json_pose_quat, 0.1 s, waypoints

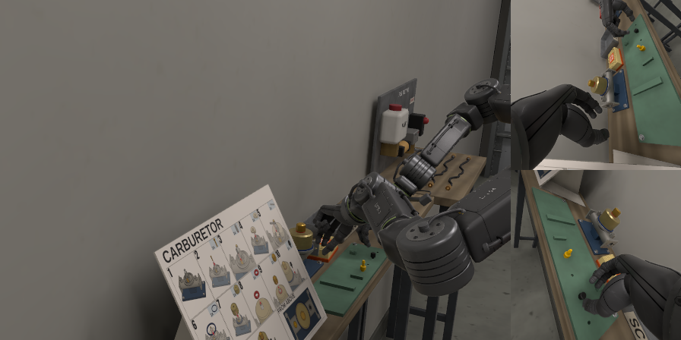R 459 -166 45, 0 0 -100, 82 57 0, 26, tips 12 20 104, 20 58 105, 5 59 106, -8 34 55, -18 33 50. L 497 128 128, 44 13 -89, -52 84 -14, 26, tips 12 -20 104, 20 -59 105, 5 -59 105, -8 -34 55, -18 -33 50. Base. Camera 95 1419 661, 39 -88 -27, -91 -42 5
{"right": {"position": [0.459, -0.166, 0.045], "rotation": [0.002, -0.464, -0.886, 0.000], "gripper": 0.026, "thumb": [0.012, 0.020, 0.104], "index": [0.020, 0.058, 0.105], "middle": [0.005, 0.059, 0.106], "ring": [-0.008, 0.034, 0.055], "little": [-0.018, 0.033, 0.050]}, "left": {"position": [0.497, 0.128, 0.128], "rotation": [0.233, -0.282, 0.931, -0.002], "gripper": 0.026, "thumb": [0.012, -0.020, 0.104], "index": [0.020, -0.059, 0.105], "middle": [0.005, -0.059, 0.105], "ring": [-0.008, -0.034, 0.055], "little": [-0.018, -0.033, 0.050]}, "base": [0.000, 0.000, 0.000]}

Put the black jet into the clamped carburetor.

{"right": {"position": [0.459, -0.166, 0.041], "rotation": [0.002, -0.467, -0.884, 0.000], "thumb": [0.013, 0.020, 0.104], "index": [0.020, 0.059, 0.105], "middle": [0.005, 0.059, 0.105], "ring": [-0.008, 0.033, 0.056]}, "left": {"position": [0.497, 0.128, 0.129], "gripper": 0.025, "thumb": [0.013, -0.020, 0.104], "index": [0.020, -0.058, 0.106], "ring": [-0.008, -0.033, 0.055], "little": [-0.018, -0.033, 0.049]}}
